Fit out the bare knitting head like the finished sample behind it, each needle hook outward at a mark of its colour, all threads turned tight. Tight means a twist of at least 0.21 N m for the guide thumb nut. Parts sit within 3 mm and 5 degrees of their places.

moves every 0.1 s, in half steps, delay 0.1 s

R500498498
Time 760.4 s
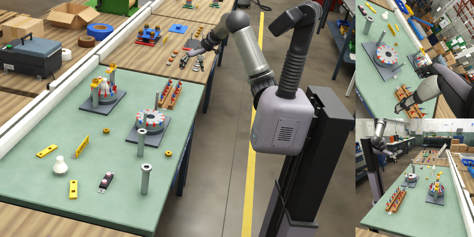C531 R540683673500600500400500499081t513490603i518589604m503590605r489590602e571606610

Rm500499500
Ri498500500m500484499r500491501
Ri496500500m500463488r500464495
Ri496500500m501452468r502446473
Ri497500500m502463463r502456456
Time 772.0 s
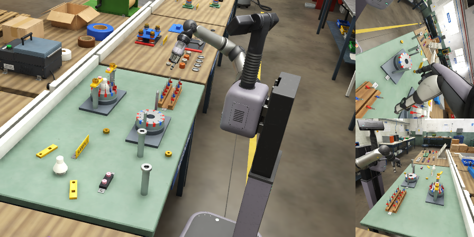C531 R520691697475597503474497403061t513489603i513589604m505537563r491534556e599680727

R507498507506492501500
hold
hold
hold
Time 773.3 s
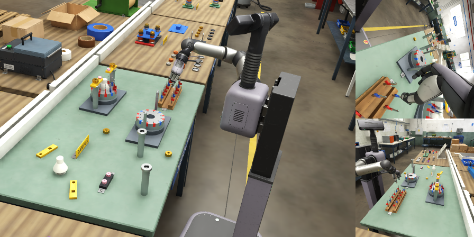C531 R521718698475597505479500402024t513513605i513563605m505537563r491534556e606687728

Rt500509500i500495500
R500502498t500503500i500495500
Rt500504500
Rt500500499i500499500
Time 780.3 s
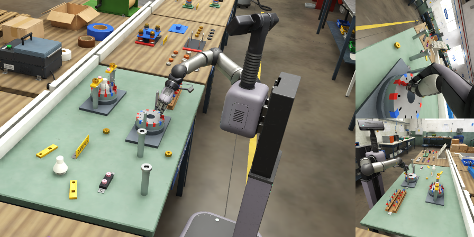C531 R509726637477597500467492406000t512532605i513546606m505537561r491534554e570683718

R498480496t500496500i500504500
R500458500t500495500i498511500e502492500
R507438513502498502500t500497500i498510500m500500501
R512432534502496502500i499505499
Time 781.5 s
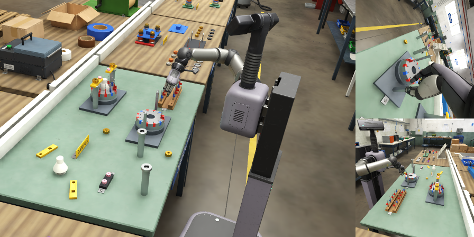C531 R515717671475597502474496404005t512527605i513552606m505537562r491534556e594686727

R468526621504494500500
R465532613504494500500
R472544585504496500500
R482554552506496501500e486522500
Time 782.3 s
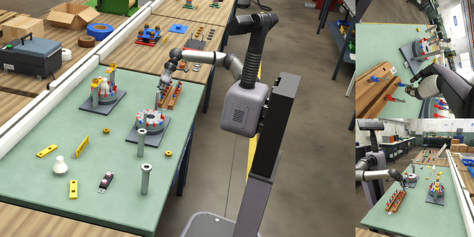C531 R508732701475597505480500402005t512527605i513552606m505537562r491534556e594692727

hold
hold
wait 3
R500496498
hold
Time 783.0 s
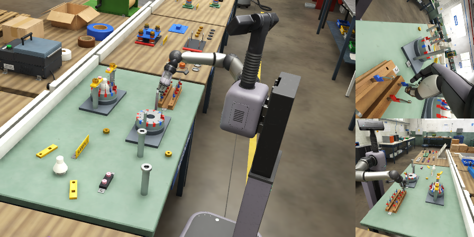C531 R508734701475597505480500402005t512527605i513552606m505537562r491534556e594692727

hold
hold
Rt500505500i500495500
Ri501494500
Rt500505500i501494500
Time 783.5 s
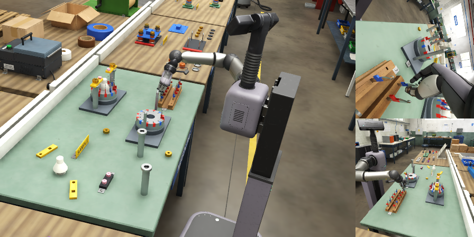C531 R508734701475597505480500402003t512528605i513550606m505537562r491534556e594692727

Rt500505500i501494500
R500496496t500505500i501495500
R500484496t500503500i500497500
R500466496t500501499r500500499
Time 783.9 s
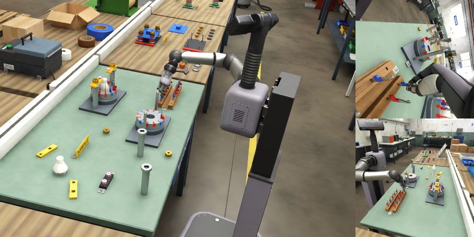C531 R508734701475597505480500402000t512533605i514545606m505537562r491534556e594692727

R499452494500504500500m500500499
R493442487498510500500
R478438461498518500500r500500499
R459438433498524500500
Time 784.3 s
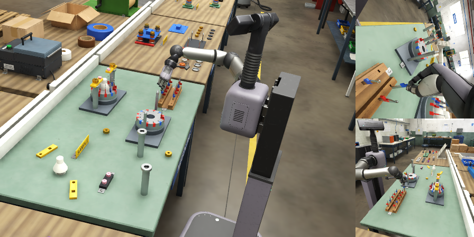C531 R507725700475597506476499403000t512532605i514545606m505537561r491534555e594690727

R446448407498524502500
R439460395496524502500e438482483
R444468385496524502500e434482479
R453472382496526502500e436474475
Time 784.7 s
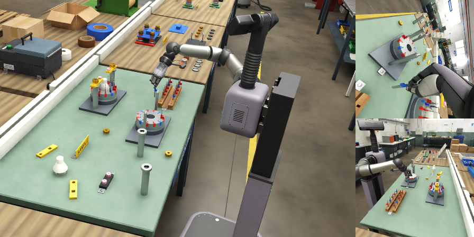C531 R497716683476597508461498408000t512532605i514545606m505537561r491534554e585685725

R472472376498526502500e445468474
R492472374498528502500
R514472375496528502500
R534474377496528504500
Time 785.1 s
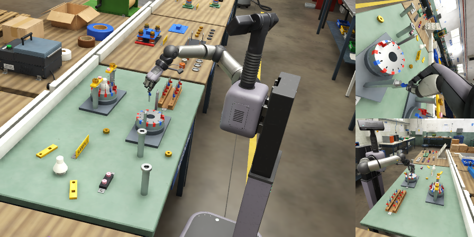C531 R493712664477597510448497415000t512532604i514545606m505537561r491534554e574680720

R550478381496526504500e473454471
R557486386496524502500e471458469
R554504397496526502500e466464464
R544524414496528502500e462472462
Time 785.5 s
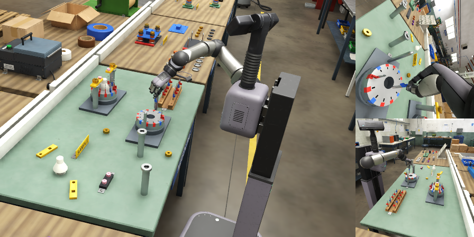C531 R501708640477596512433494426000t512532604i514545606m505537561r491534554e569671715

R528538445496522502500e467490470
R513540473498514500500e477504485
R505528492498506500500
hold
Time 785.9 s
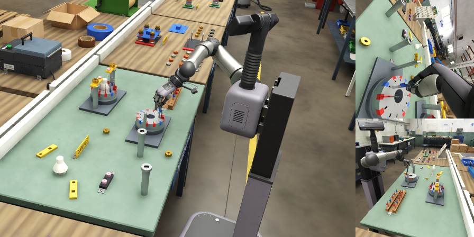C531 R506715631478597514425492435000t512532604i514545606m505537561r491534554e563668710

hold
R500500498
hold
hold
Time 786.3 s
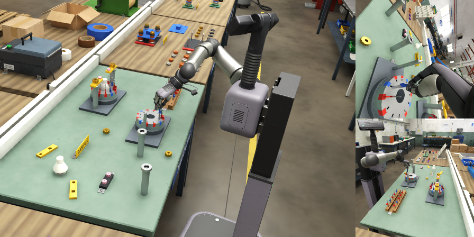C531 R506716631478597513425492435000t512532604i514545606m505537561r491534554e563669710

hold
R500500498
hold
hold
R500500498500498502500
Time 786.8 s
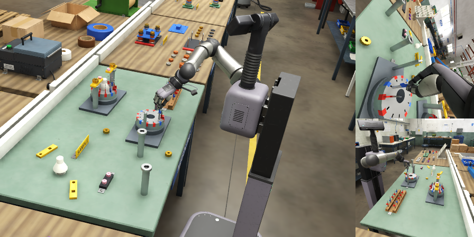C531 R506716631478597513425492435000t512532604i514545606m505537561r491534554e563669710

R502500498497496506500
R502500498495494508500
R504502498493492507500
R502504498
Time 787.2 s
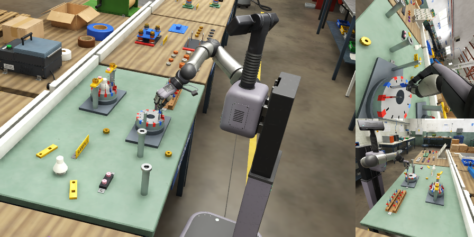C531 R506716631474596511427488433000t512532604i514545606m505537561r491534554e564670711

R500506498
R500510498
R500514498
R500522498
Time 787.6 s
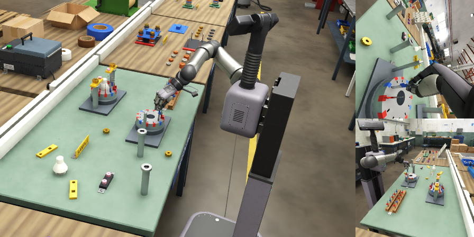C531 R506717631473596509428486432000t512532604i514545606m505537561r491534554e565671712

R500530498
R500534498
R500534498
R500526498
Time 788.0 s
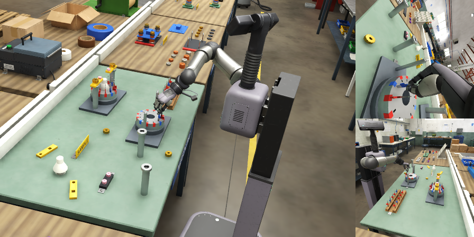C531 R506723631473596509428486432000t512532604i514545606m505537561r491534554e564674712

R500516498
R502506500
R504500502
hold
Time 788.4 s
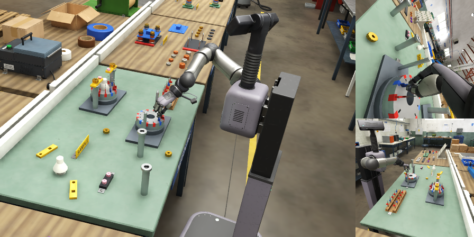C531 R507726631473596509428486432000t512532604i514545606m505537561r491534554e563675712

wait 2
R500500498i500498499
Rt500498500i500501499r500500501
R498500496t500495500i499505499m500500501
R498496496t500494500i499506499
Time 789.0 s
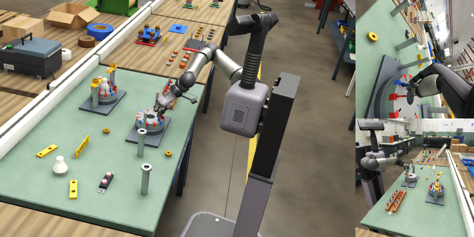C531 R507726631473596509428486432000t512532604i513547606m505537561r491534554e563675712

R498480496
R500460498e508484501
R503442508502492498500e523474509
R507436523504484498500e538476518
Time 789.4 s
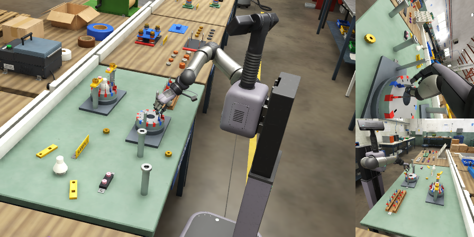C531 R507722631473596509428486432005t512527604i513552605m505537562r491534555e564674712

R518448556504478496500e566492538
R526470587504476496500e590514554
R532492608504478496500e606534560
R533506614504478496500
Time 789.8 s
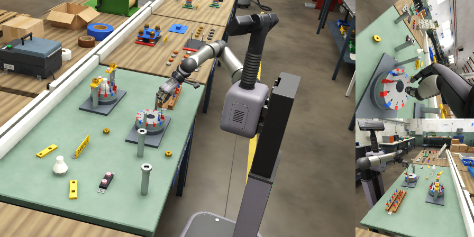C531 R510713643474596508438489422005t512527604i513552605m505537562r491534555e574672718

R529514614504478496500
R523516615504478496500
R515518616504476496500
R509518618506476499500
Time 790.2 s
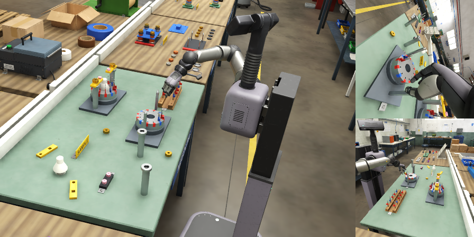C531 R515716664475597506449492415005t512527604i513552605m505537562r491534555e593680726

R499518619506476499500
R491518618506476499500
R483518617506478499500
R479518616506480499500e492514501
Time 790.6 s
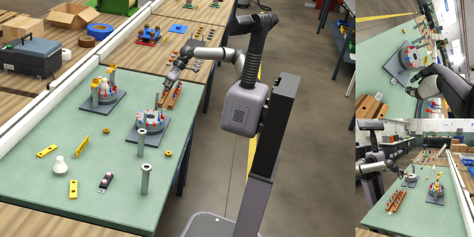C531 R514719687475597505462495408005t512527604i513552605m505537562r491534555e602684728

R477522612506480499500e478512500
R478528604506478499500e470512499
R484540575506480499500
R491550541506484499500
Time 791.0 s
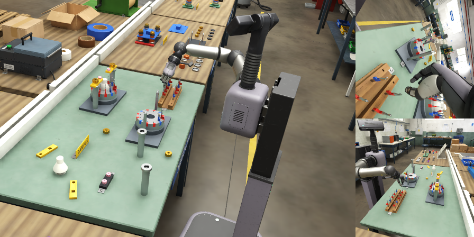C531 R510724707475597505474498403005t512527604i513552605m505537562r491534555e599687728

R496554516
R500548504
R500532498
hold
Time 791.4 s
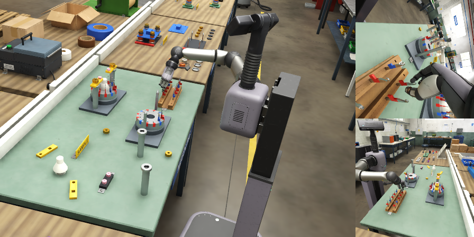C531 R510734711475597505480500402005t512527604i513552605m505537562r491534555e596689728

hold
hold
Rm500500501
Rt500503500i500497500
Rt500504500
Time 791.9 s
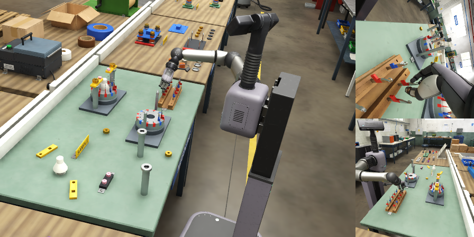C531 R510734711475597505479500402005t512527604i513552605m506537562r491534555e596689728

Ri500496500
Rt500504500i500496500
Rt500504500i500496500
Ri500496500
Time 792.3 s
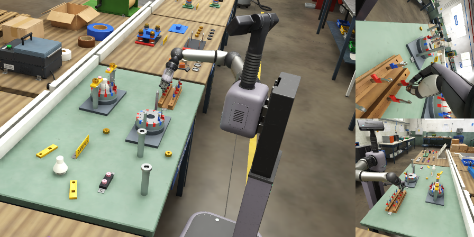C531 R510734711475597505479500402000t512531604i513548605m506537562r491534555e596689728

Rt500504500i500501500
Rt501500500i500499500
R500496498m500500499
R500484498t500500499r500500499
R500468498t500501499i500497499
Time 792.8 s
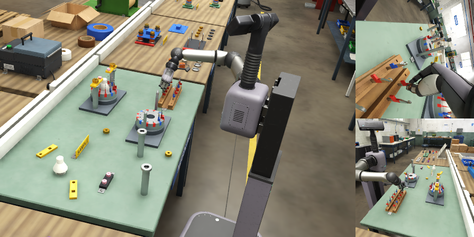C531 R510734711475597506479500402000t513533605i513547606m506537562r491534555e596689728

R498452496500506502500m500500499
R493444487498516502500
R478442461498530500500t500502500i500499500
R461444433498540500500
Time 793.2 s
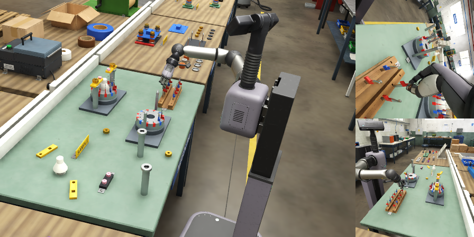C531 R509727710475597506476500403000t513532604i514545605m506537561r491534554e597687728

R444454407498542500500e470482495
R437466394496540502500
R436478388496540502500
R440482385496540502500
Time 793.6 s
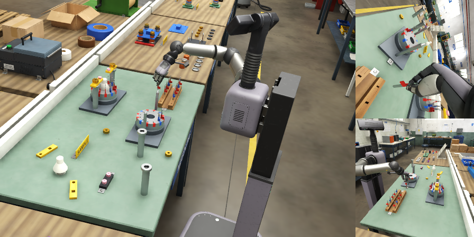C531 R502719698477597511455499411000t513533604i514546606m506537561r491534554e591683726

R451484380498542502500
R464482375498546504500e437454467
R480482371498546504500e440450461
R496482371496546504500e441448455
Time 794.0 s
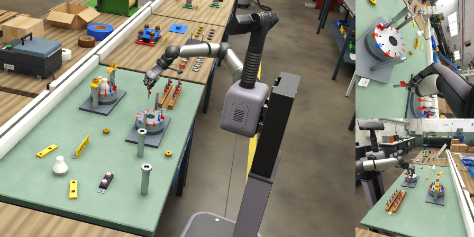C531 R491716675480597516431497428000t513533604i514546606m506537561r491534554e579675722

R513482371496546504500e441446449
R526484374496544504500e440446439
R536486375498538504500e441448433
R540488378498536502500e440450423
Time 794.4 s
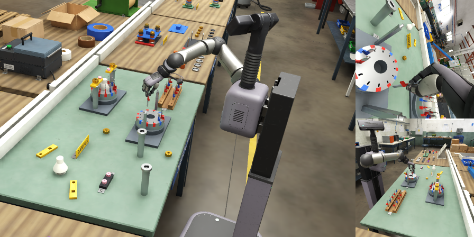C531 R492713652483597519414495450000t513533604i514546606m506537561r491534554e568666712

R539496386498538502500e439456413
R533506401498542502500e442464409
R521518436498534502500
R510528469498522502500
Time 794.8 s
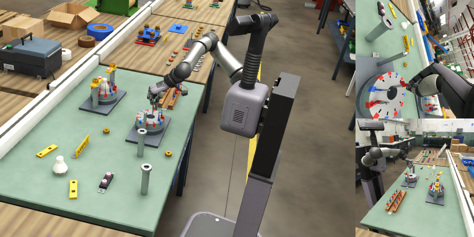C531 R499712631486597522404493472000t513533604i514546606m506537561r491534554e557657697

R503522492
hold
hold
R500500498
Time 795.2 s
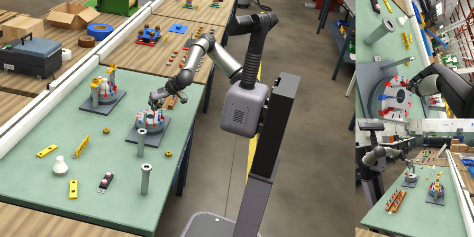C531 R501716627488597523402492482000t513533604i514546606m506537561r491534554e554657692

hold
hold
R500500500498494500500
R502500500496488502500
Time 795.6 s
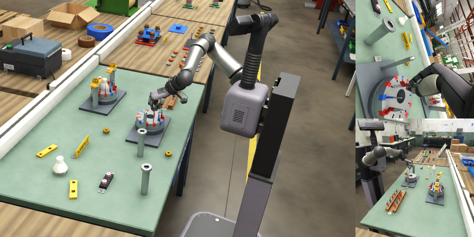C531 R501716627488597522402492481000t513533604i514546606m506537561r491534554e554657692

R504500502496484502500
R504500502494484501500
R502502500
R500506500
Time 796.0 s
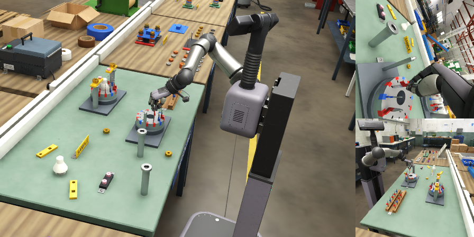C531 R501716628485597518404491473000t513533604i514546606m506537561r491534554e555658695

R500510498500498500500
R500514498
R500522498
R500530498
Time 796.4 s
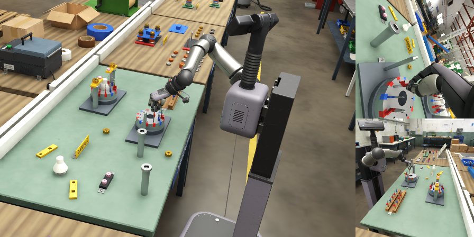C531 R501719628485597517405490471000t513533604i514546606m506537561r491534554e556659696

R500534498
R502534498e488520501
R502526498
R502514498
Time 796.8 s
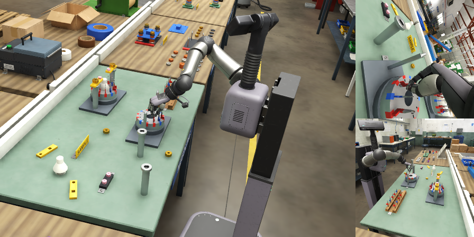C531 R501725628485597517405491471000t513533604i514546606m506537561r491534554e554662696

R502506500
R504500500
R504500500
hold
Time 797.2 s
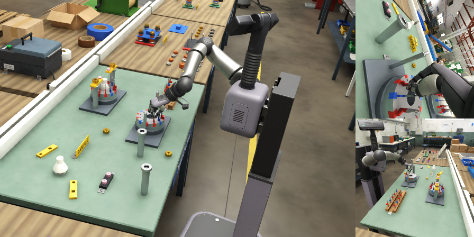C531 R501726628485597517405490471000t513533604i513547606m506537561r491534554e553663696

hold
Rt500500499
R500500498t500497500i500501499r500500501
R498500498t500494500i500504499m500500501
R496496498t500494501i500505500
R498478498i499505500
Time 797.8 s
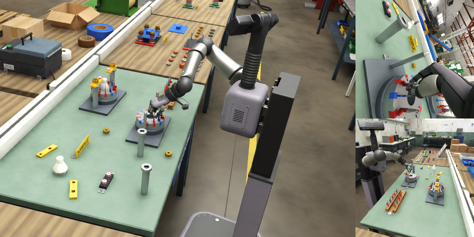C531 R501726628485597517405490471000t513530604i513549605m506537561r491534555e553663696

R500458500500498500500
R505440511502488500500i500501500
R509434525502476498500t500499500e547486544
R522446559502468498500e572504575
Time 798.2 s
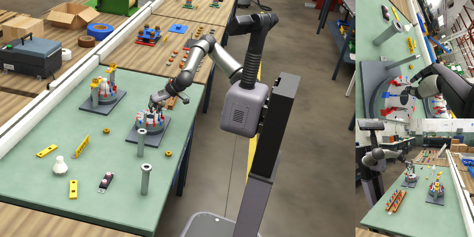C531 R501719629484597517406491467005t513527605i513552605m506537562r491534555e556660697

R532464590502464498500e596522595
R540484611502464498500e614536599
R543498618502466498500e621550590
R539506617504468498500e619556574
